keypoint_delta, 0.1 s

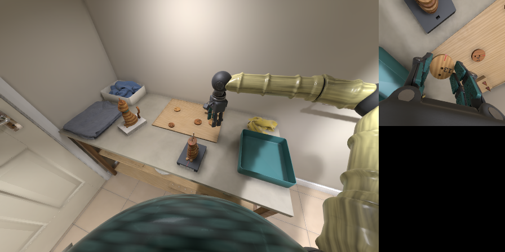R 139 495 516, 0 100 0, -28 0 96, 52. Base. Head 4 46. Camera 657, 0 73 69, 100 0 0

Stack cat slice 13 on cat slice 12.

R487452486505500513497500489 B500500500
